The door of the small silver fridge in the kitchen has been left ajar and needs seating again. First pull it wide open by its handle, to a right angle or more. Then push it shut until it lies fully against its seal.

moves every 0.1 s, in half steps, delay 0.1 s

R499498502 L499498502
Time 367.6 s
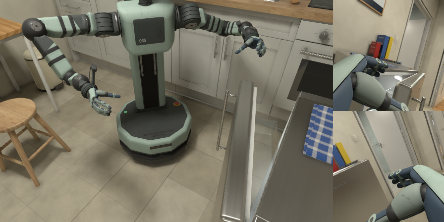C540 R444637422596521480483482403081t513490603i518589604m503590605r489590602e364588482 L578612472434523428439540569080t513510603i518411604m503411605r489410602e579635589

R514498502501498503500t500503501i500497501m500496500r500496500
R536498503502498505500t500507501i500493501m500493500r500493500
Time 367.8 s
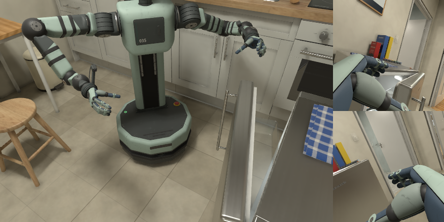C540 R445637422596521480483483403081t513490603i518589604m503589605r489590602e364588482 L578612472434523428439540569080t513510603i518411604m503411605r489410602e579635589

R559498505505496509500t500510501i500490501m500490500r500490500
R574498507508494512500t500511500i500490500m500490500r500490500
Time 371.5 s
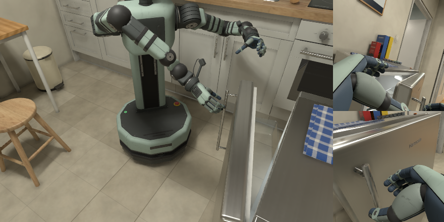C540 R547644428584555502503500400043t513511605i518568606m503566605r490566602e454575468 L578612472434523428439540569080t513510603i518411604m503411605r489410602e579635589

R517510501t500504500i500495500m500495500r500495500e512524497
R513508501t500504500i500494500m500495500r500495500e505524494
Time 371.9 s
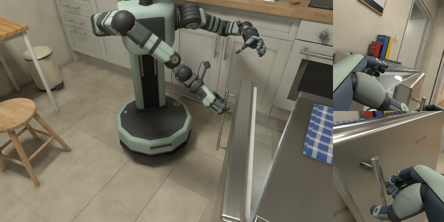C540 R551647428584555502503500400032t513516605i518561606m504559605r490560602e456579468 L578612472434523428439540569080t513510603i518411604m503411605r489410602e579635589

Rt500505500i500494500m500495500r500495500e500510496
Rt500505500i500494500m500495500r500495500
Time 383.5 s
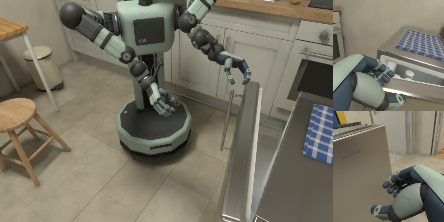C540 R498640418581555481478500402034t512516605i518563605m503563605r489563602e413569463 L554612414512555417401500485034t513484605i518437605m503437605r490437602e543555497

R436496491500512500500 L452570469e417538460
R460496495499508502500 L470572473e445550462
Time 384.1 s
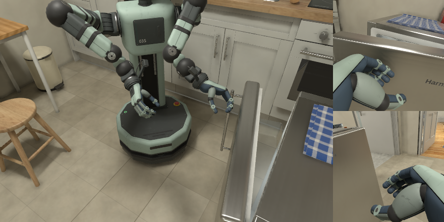C540 R483639415579556474469500405034t512516605i518563605m503563605r489563602e402567466 L542633404512555418401500485034t513484605i518437605m503437605r490437602e524568485

L546508486
L553498489500498500500
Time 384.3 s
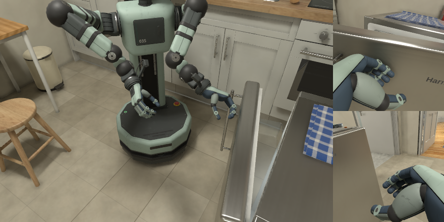C540 R483639415579556474469500405034t512516605i518563605m503563605r489563602e402567466 L544637401512555418401500485034t513484605i518437605m503437605r490437602e525571484

R501498503 L559496487
L558498485500498500500m500497501
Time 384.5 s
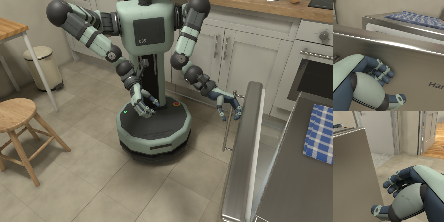C540 R483639415579556474469500405034t512516605i518563605m503563605r489563602e402567466 L549638400513555417401500485033t513484605i518438605m503439605r490437602e527572483

L552498487500496500500
L543498487
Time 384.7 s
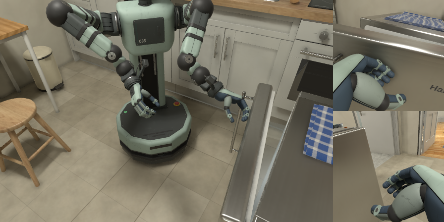C540 R483639415579556474469500405034t512516605i518563605m503563605r489563602e402567466 L557637397514555418401500484033t513484605i518438605m503438605r490437602e530573483

L536498488500498500500
L533498491
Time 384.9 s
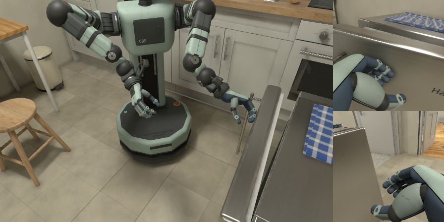C540 R484639415579556474469500405034t512516605i518563605m503563605r489563602e402567466 L562637396515555418402500482034t513484605i517438605m503437606r490437602e532574483

L528498491498498499500i500498500m500501499
L521498492i500499500
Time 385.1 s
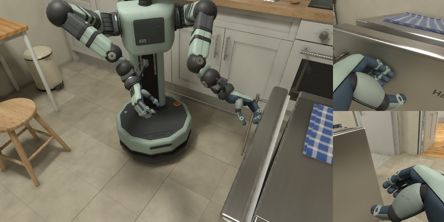C540 R483639415579556474469500405034t512516605i518563605m503563605r489563602e402567466 L565637394515555418402500482034t513484605i518438605m503437606r490437602e534575482

L516498494
L510498498
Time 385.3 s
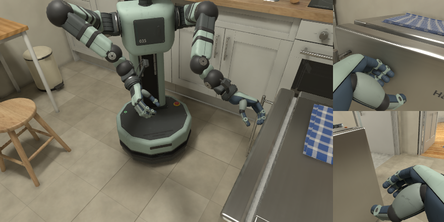C540 R484639415579556474469500405034t512516605i518563605m503563605r489563602e402567466 L568637393516555418402500481034t513484605i518437605m503438605r490437602e534577482

hold
hold
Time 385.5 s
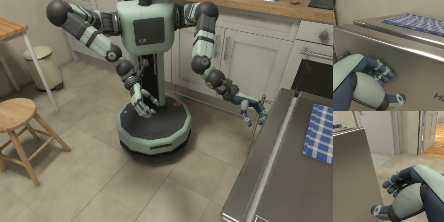C540 R483639416579556474469500405034t512516605i518563605m503563605r489563602e402567466 L569637393516555418402500481032t513484605i517440605m503438605r490437602e535577482

Li501496501m500499501
Li501495501
Li502494501
R506500501
Li502493501
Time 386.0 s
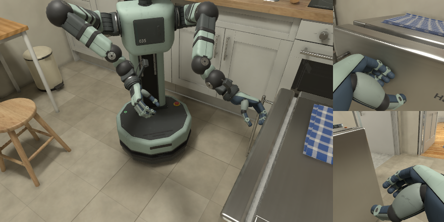C540 R483639416579556474469500405034t512516605i518563605m503563605r489563602e402567466 L569637393516555418402500481032t513484605i517440605m503438605r490437602e535577482

hold
Li501492501
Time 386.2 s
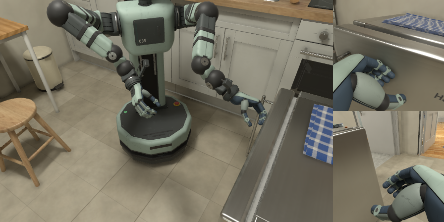C540 R484639415579556475469500405034t512516605i518563605m503563605r489563602e403567465 L569637393516555418402500481032t513484605i517441605m503438606r490437602e535577482

Li501491501
L500498500t500502500i501489501m500498500r500499500
L487498509t500505500i502484501m500495500r500495500
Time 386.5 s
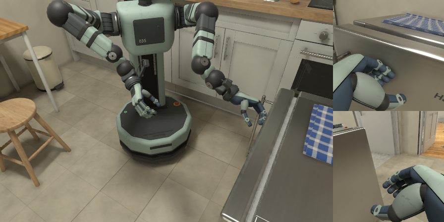C540 R484639415579556474469500405034t512516605i518563605m503563605r489563602e403567465 L569637393516555418402500481033t513484605i517440605m503437606r490437602e535577482

L474496523t500508500i502480500m500492500r500492500
L462492535t500510500i501480498m500490500r500490500
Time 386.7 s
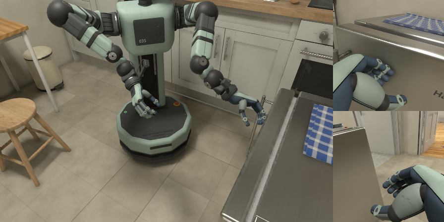C540 R484639415579556475469500405034t512516605i518563605m503563605r489563602e403567465 L567638394516555418402500481043t512487605i519430606m503434606r490434602e534577482

L451488546t500509500i499493499m500492500r500492500
L443486553i498503500
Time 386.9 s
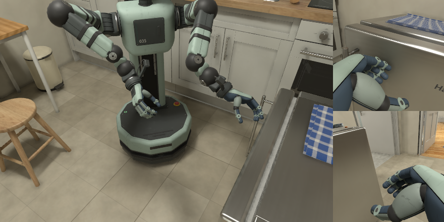C540 R484639415579556475469500405034t512516605i518563605m503563605r489563602e403567465 L564637397516555418402500481054t512492605i519420605m503429606r490429602e533574483

L441484557i499507501
L446484555
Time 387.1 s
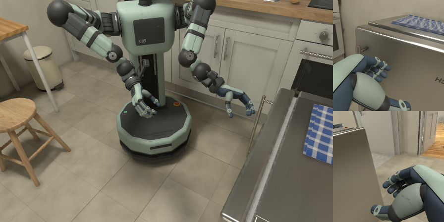C540 R484639415579556474469500405034t512516605i518563605m503563605r489563602e403567465 L558635402516554418402500481062t512496605i518419605m503425606r489425602e532569485

L453484551e467470514
L461488542e461472513
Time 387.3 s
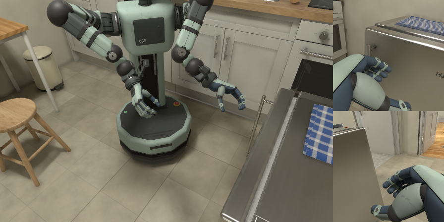C540 R484639415579556474469500405034t512516605i518563605m503563605r489563602e403567465 L551633410516554418402500481061t512497605i518423606m503425606r489424602e530566487

L471490531e472482509
L485496518e488496503
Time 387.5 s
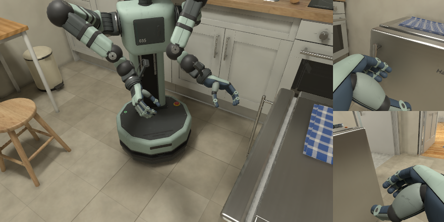C540 R484639415579556474469500405034t512516605i518563605m503563605r489563602e403567465 L547632414516554418402500481060t512497605i518424606m503425606r489424602e525562488

hold
hold
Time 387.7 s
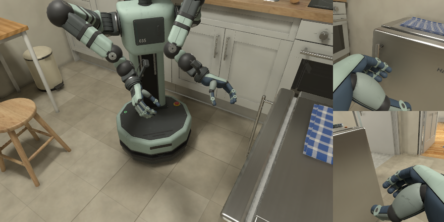C540 R484639415579556474469500405034t512516605i518563605m503563605r489563602e403567465 L546632415516555418402501481060t512497605i518424606m503425606r489424602e524561489

hold
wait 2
L501498503
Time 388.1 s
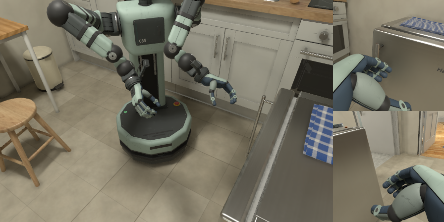C540 R484639415579556474469500405034t512516605i518563605m503563605r489563602e403567465 L546632415516555418402501481060t512497605i518424606m503425606r489424602e524561489

L500498504
hold
hold
